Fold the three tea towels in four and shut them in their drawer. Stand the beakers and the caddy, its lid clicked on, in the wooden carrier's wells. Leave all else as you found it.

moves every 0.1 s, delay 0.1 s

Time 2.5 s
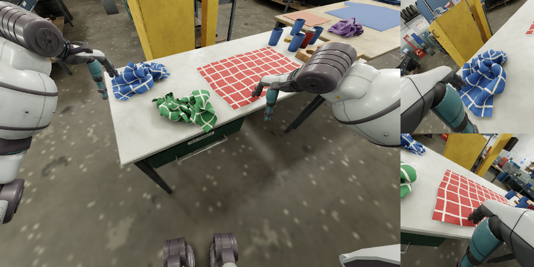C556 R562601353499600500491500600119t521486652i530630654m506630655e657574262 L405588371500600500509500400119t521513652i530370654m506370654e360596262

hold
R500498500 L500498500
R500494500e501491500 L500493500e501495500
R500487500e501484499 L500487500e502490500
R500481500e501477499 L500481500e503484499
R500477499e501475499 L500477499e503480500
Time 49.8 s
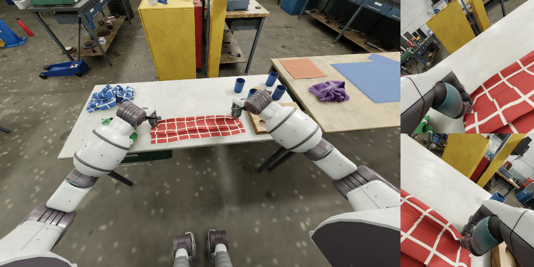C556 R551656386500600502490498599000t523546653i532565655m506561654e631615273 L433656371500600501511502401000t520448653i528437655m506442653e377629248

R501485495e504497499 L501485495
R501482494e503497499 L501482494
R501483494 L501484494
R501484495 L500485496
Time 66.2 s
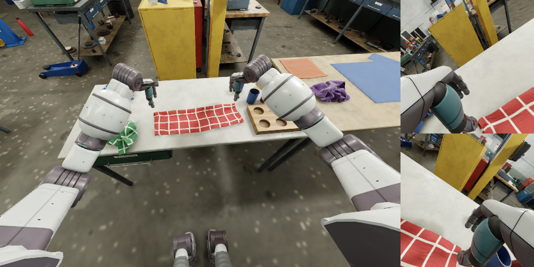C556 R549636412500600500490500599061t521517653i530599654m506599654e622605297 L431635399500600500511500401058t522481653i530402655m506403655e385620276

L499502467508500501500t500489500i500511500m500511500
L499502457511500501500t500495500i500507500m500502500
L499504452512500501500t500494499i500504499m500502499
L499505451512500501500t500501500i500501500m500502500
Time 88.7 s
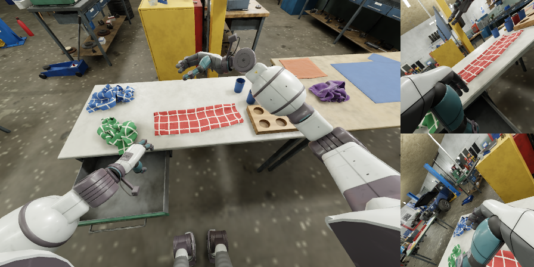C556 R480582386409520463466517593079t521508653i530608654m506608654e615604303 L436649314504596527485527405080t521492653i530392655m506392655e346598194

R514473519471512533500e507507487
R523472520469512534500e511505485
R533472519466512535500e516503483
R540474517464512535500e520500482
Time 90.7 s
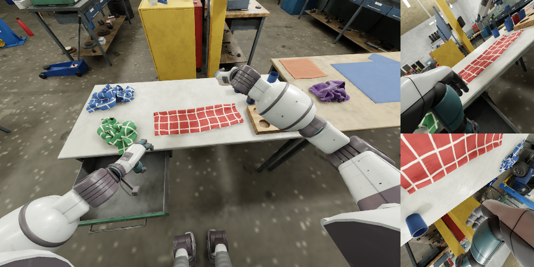C556 R539604416542519588416546530079t521508653i530608654m506608654e624603296 L436649314504596527485527405080t521492653i530392655m506392655e346598194

R481521481473514508500e471497527
R479517478473513508500e471496526
R479512479473511509500e473495524
R481507484475509511500e478494520
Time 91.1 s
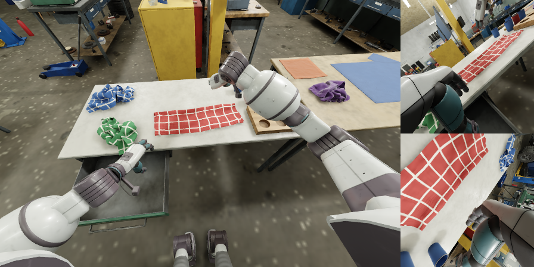C556 R532615408552555565416546528079t521508653i530608654m506608654e613602306 L436649314504596527485527405080t521492653i530392655m506392655e346598194

R484502491479507513500e484494516
R487498498482505515500e489494511
R488496502484504516500e491496508
R489493503486504516500e493496507
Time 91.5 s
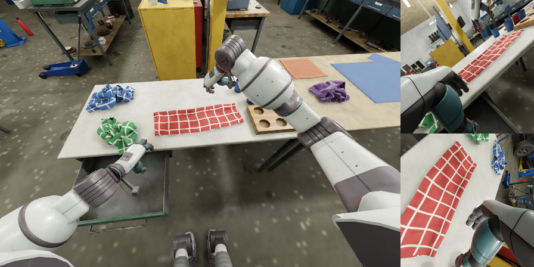C556 R525618401546579540411540523079t521508653i530608654m506608654e606600313 L436649314504596527485527405080t521492653i530392655m506392655e346598194

R489492503488504515500e495497506
R490490503489503515500e496496505
R490488502490502514500e496496504
R491488502491502513500e497497503
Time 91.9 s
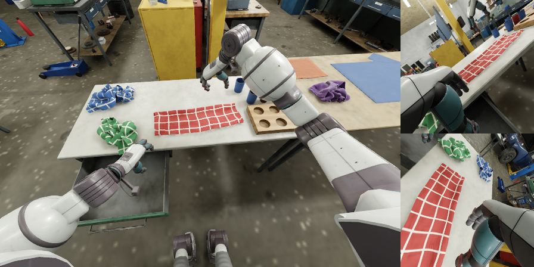C556 R519615402529593522405524522079t521508653i530608654m506608654e603598315 L436649314504596527485527405080t521492653i530392655m506392655e346598194

R491489501492502512500e497498504
R493489502492502511500e497498503
R494489501493502509500e497498503
R495489501494502508500e497498502
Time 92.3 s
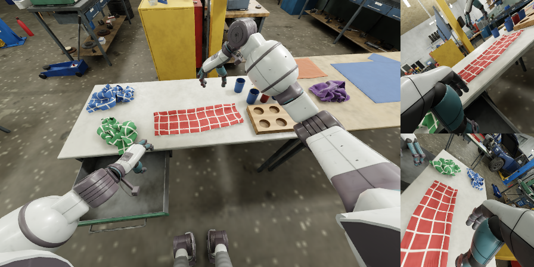C556 R515611402513599509403511522079t521508653i530608654m506608654e602597317 L436649314504596527485527405080t521492653i530392655m506392655e346598194

R495491501495501507500e498499502
R496492501496501506500e499499502
R497495501497501504500e499499501
R498496500498501503500
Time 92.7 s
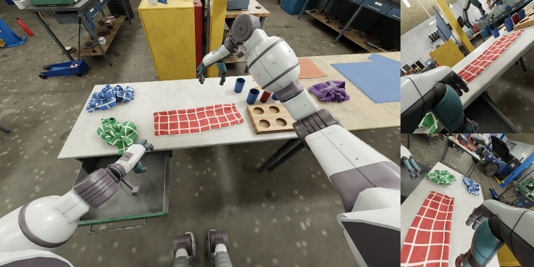C556 R513606402503600502403502524079t521508653i530608654m506608654e601596318 L436649314504596527485527405080t521492653i530392655m506392655e346598194

hold
hold
hold
R499503500500499500500 L506498504499503500500
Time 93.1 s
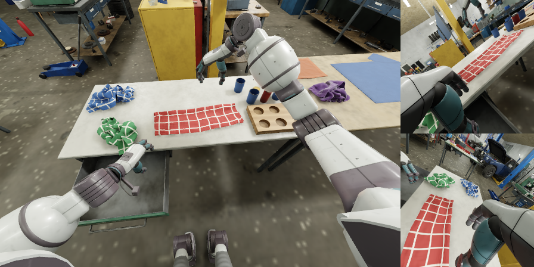C556 R512606402500600500403500524079t521508653i530608654m506608654e600596318 L436649314504596527485527405080t521492653i530392655m506392655e346598194

R497506500500497500500 L513496508498506501500
R495511500500496500500 L521494513497510501500
R494514500500495500500 L526493516495513501500
R493516500500495500500 L528492518495515502500
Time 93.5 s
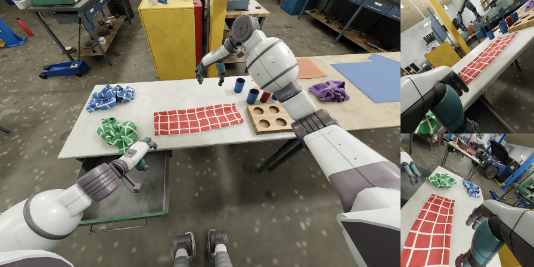C556 R511608402500600500402500521079t521508653i530608654m506608654e599597318 L440648317505597524477525406080t521492653i530392655m506392655e346600201

R493516499500495500500 L529492520495516502500
R493516498500495500500 L530493520495516501500
R492516498500495500500 L529493521495516501500
R492515499500495500500 L528494522495516502500
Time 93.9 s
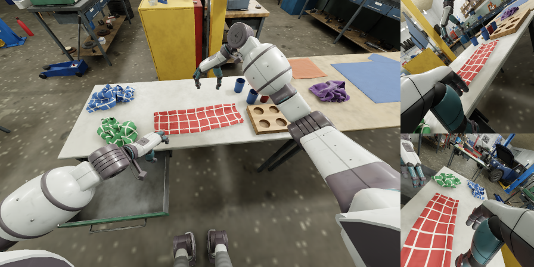C556 R508614401500600500401500514079t521508653i530608654m506608654e597599318 L452645324506598517457517412080t521492653i530392655m506392655e348604219

R492515499500495500500 L528495523495516502500
R492515498500495501500 L529497523495516501500
R492515498500495501500 L528498523496515501500
R491514498500495500500 L528498524498515501500
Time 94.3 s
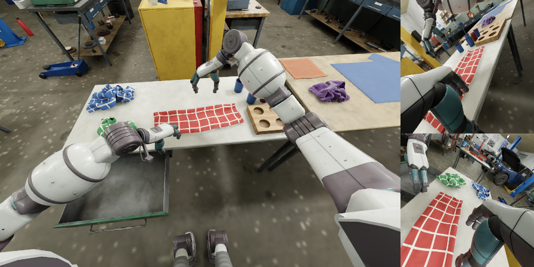C556 R505620400500600500400500507079t521508653i530608654m506608654e594601318 L464643333505599509437510423080t521492653i530392655m506392655e354609239

R490512498500495500500 L528498526499516501500
R489512497500495501500 L528498527499516501500
R490512498500496501500 L528498528499516501500
R490512498500496500500 L528499529498516501500
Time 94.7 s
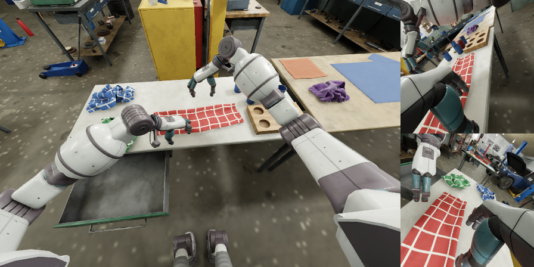C556 R501626400499600500400499500079t521508653i530608654m506608654e591603318 L475643343505600505421507438080t521492653i530392655m506392655e363611257

R490513498500495500500 L526499529498516502500
R490515497500495501500 L525499529499516502500
R491517497500495501500 L524499528499516502500
R492520497500495500500 L523500528499516501500
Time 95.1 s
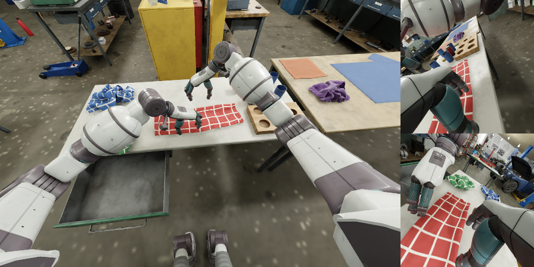C556 R496631399499600500400499493079t521508653i530608654m506608654e587605318 L486642354503600502409503458080t521492653i530392655m506392655e374611275

R492523497500495500500 L521501527499515501500
R493529496500496501500 L517510524499512500500
R495531496500497501500 L512518520500509500500
R497528497500498500500 L508519514500506500500
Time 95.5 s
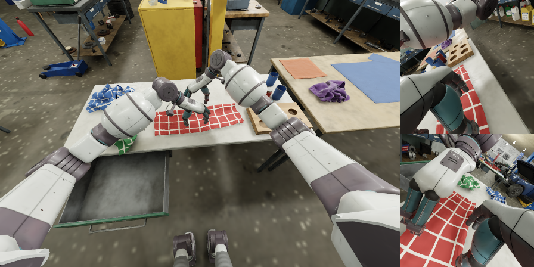C556 R493641397498600499401498486079t521508653i530608654m506608654e584607317 L494644365501600500402501478080t521492653i530392655m506392655e385609289

R498519498 L505513509501504500500
R499510499501499500500 L502507504
hold
hold
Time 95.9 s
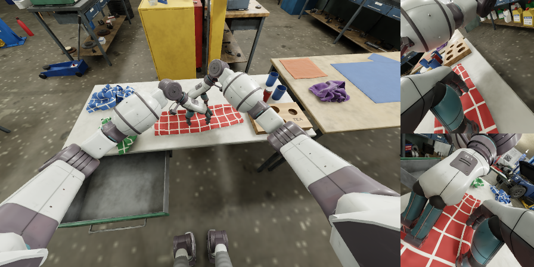C556 R492650396498600499401498484079t521508653i530608654m506608654e583610315 L497650369502600500401501484080t521492653i530392655m506392655e390611292

hold
R500502500 L501503500
R499505499 L501505500
R498509499 L502509500
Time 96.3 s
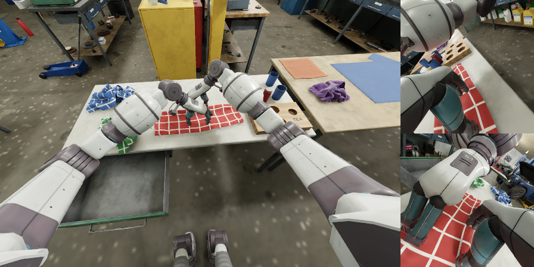C556 R492650397498600500401498484079t521508653i530608654m506608654e583611316 L497650369502600500401502484080t521492653i530392655m506392655e390611292

R498511499 L502511500
R498512499 L502512500
R498512499 L501511501
R499509499 L501509500
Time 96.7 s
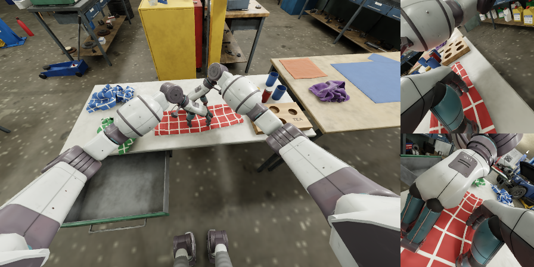C556 R491654396498600500401498484079t521508653i530608654m506608654e582612315 L498654369501600500401501484080t521492653i530392655m506392655e391612291

R499506499 L501506500
L501503500
R500501500
Lm500499500
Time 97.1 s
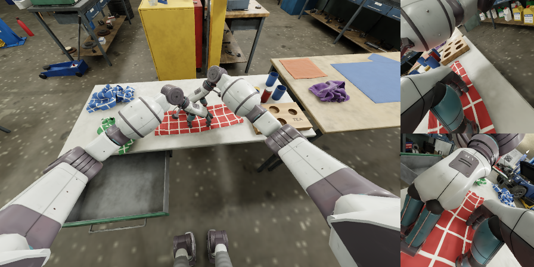C556 R491656396498600500401498484080t521508653i530608654m506608654e581613314 L498656370502600500401502484080t521493653i530392655m506393654e392613291

hold
Lt501499500
Li500499499m500498500
R500502501t500499500 L500504500t501498500
R500503501
hold
L500505500m501498501
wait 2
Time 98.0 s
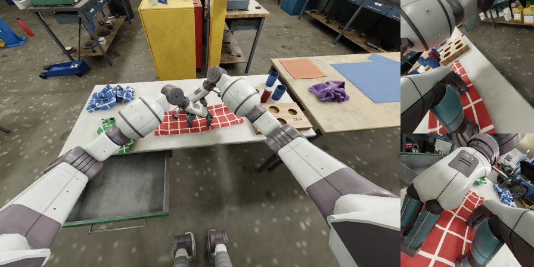C556 R491657396498600500401498484080t521508653i530608654m506608654e581613315 L498656370501600501401501484081t521493653i530391654m506392654e392613291

Rt500504500i500496500m500497500 Lt500495500i500506500m500503500
Rt500506500i500495500m500495500 Lt500494500i500507500m500505500
Ri500495500
Rt500506500i500495500m500495500 Lt500494500i500506500m500505500
Rt500505500i500495500m500495500 Lt501494500i500506500m500505500
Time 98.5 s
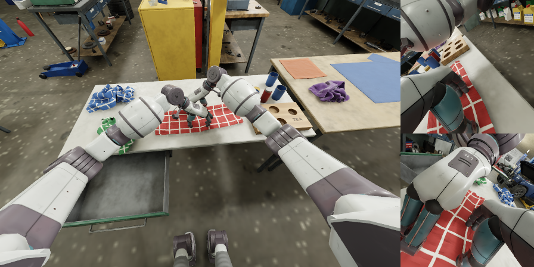C556 R491657396498600500401498484073t521511653i530604654m506603654e581613315 L498656370501600501401501484074t521491653i530398654m506396654e392613291

Rt500505500i500495500m500495500 Lt501494500
R500503500t500505500i500495500m500495500 Lt501494501i500505501m500505501
Rt500505500i500495500m500495500 Lt500494501i500505501m500504501
Rt500505500i500495500m500495500 Lt500494500m500505500
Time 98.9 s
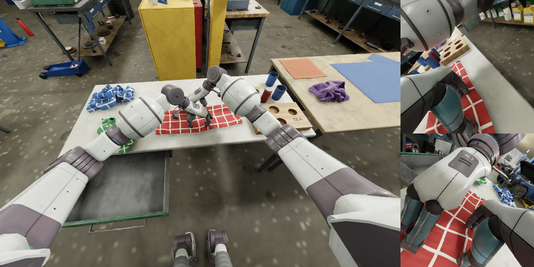C556 R491656396498600500401498484063t521514653i530599654m506597654e581613314 L498656370501600501401501484065t521488653i530403655m506401654e392613291

Rt501505500i500495500m500495500 L500505500i500506500m500505500
Rt501505500i500495500m500495500 Lt501495500i500506500m500505500
Ri500495500m500495500 Lt501495500i500506499m500505500
Rt500505500i500495500m500495500 Lt501495500i500507499m500505500
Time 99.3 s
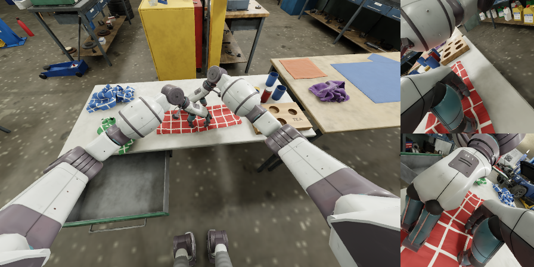C556 R491656396498600500401498484054t521518653i530593655m506591654e581613314 L498656370501600500401501484056t521484653i530409655m506406654e392613291

Rt500505500i500495500m500495500 Lt501494500i500506500m500505500
Rt500505500i500495500m500495500 Lm500505500
Rt500505500i500495500m500495500 Lt500494500i500504500m500505500
Rt500505500i500495500m500495500 Lt500494500i500506500m500505500
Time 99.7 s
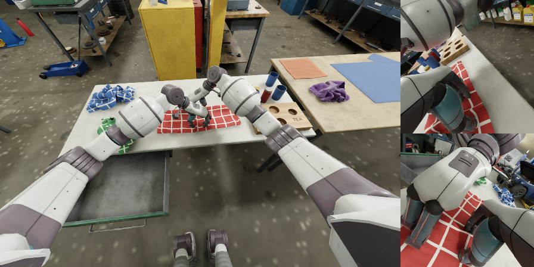C556 R491656396498600500401498484044t521522653i530588655m506585654e581613314 L498656370501600500401501484047t521481653i530414655m506412654e392613291

Rt500505500i500495500m500495500 Li500506500m500505500
Rt500505500i500495500m500495500 Lt501494500i500506500m500505500
Rt500505500i500495500m500495500 Lt501494500i500507499m500505500
Rt500505500i500495500m500495500 Lt501494500i500507499m500505500
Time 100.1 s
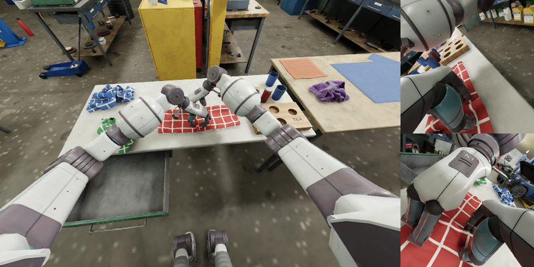C556 R491656396498600500401498484034t521526653i530583655m506579654e581613314 L498656370501600500401501484037t521477653i530420655m506418654e392613291

Rt500505500i500495500m500495500 Lt501494500i500506500m500505500
Rt500505500i500495500m500495500 Lt501494500i500505500m500505500
Rt500506500i500494500m500495500 Lt501494500i500505500m500505500
Rt500506500i500494500m500495500 Lt501493500i500506500m500505500
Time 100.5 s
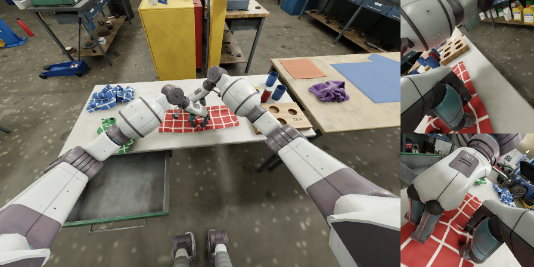C556 R491656396498600500401498484024t521531653i530577655m506573654e581613314 L498656370501600500401501484027t521472653i530426655m506424654e392613291

Rt500506500i500494500m500495500 Lt501493500i500506500m500505500
Rt500506500i500494500m500495500 Lt501492500i500507500m500505500
Rt500506500i500494500m500495500 Lt500492500i500505499m500505500
Rt500507500i500493500m500495500 Lt500498500i500503499m500505500
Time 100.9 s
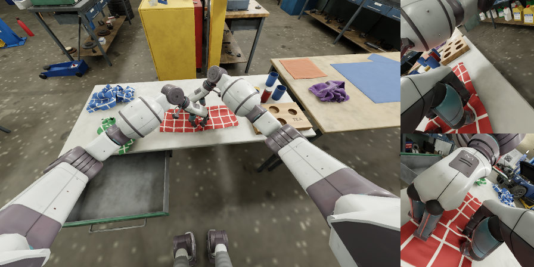C556 R491656396498600500401498484012t521536654i530571655m506568655e581613314 L498656370501600501401501484018t521468654i530430656m506430655e392613291

Rt500507500i500493500m500494500 Lm500505500
Rt500508500i500492499m500494500 Lt501499499m500505500
Rt500509498i500493498m500497499 Lm500505500
Rt502522493i499485494m501492496 Lt501491499i499507498m500501499
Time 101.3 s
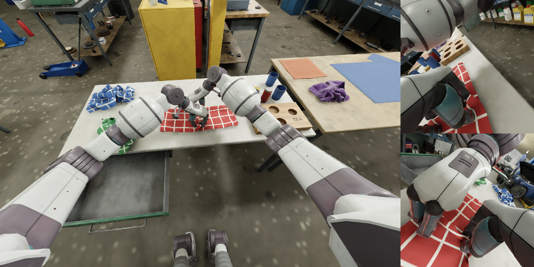C556 R491656396498600500401498484005t521539655i530565656m506564656e581613315 L498656370501600501401501484014t520468654i530430656m506436655e392613291

Rt503533488i499480491m501488494 Lt502479495i499514495m500503497
Rt504536487i499479491m501487494 Lt504469491i499520491m500506495
Lt504468490i499522491m500508496
Rt504537486 Li499518492
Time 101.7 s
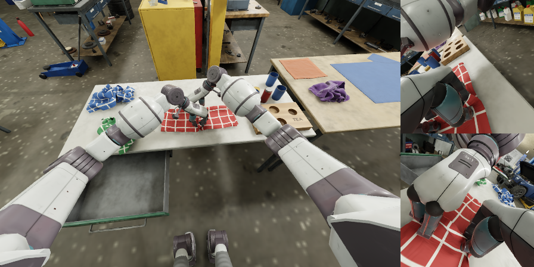C556 R491656396498600500401498484001t521539655i528559654m505562655e581613314 L498656370502600501401502484003t520460652i530436654m506437653e392613291

hold
Lt504472490i497518492m501510496
hold
Lt504472490i496519492
Lt504471490m502510496
hold
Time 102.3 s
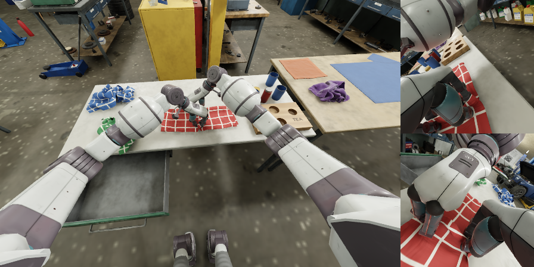C556 R491656396498600500401498484001t521540654i529560654m505562656e581613315 L498656370502600501401502484001t520459653i533438654m505438654e392613291

Lt504470489m502511495
Li494518492
Lt504470489
hold
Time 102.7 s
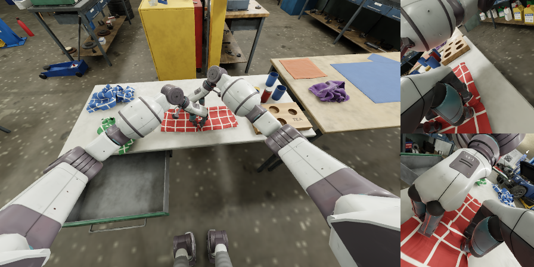C556 R491656396498600500401498484001t521540654i529560654m505562656e581613314 L498656370502600501401502484000t521459653i534439654m507438655e392613291

Li497519491
Lt505470489i498520491
L500506499499500501500m500512494
hold
